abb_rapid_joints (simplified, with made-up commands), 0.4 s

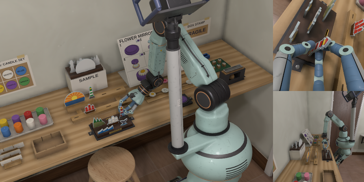R joints -16 38 129 102 48 -85, 328 298 58, 1 78 -62, 100 0 2, 10, tips 0 -16 146, 9 7 145, -9 6 146. Torso joints 273. Base. Camera -918 740 1250, 72 -31 -62, -42 -90 -4
MoveAbsJ [-15.6,37.7,128.9,102.0,48.2,-85.2], v10, fine, tool0;
g_MoveTo 9.8;
Set_thumb [0.0,-16.0,145.8];
Set_index [9.4,6.7,145.1];
Set_middle [-9.1,6.4,145.7];
Set_torso [273.1];
Set_base [0.0,0.0,0.0];

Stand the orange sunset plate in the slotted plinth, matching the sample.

MoveAbsJ [-15.9,30.4,130.8,97.5,47.2,-78.1], v150, fine, tool0;
g_MoveTo 38.8;
Set_thumb [0.0,-27.6,147.0];
Set_index [23.5,13.7,146.1];
Set_middle [-23.5,13.9,146.8];
